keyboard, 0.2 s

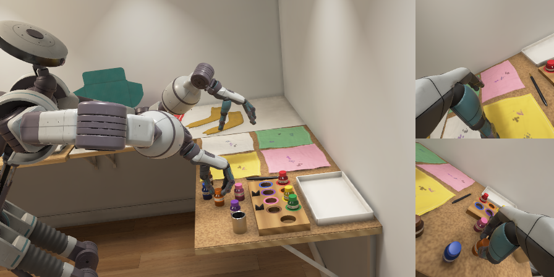R -50 694 1356, 1 100 1, 100 -1 1, 18, tips 22 36 153, 30 75 155, 6 75 155. L 52 572 1698, 0 100 0, -97 0 -23, 119, tips 22 14 152, 30 -130 154, 6 -130 154. Base. Camera 759, -4 34 94, 99 13 0

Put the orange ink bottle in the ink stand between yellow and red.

R> r15 x15 thumb 0 1 0
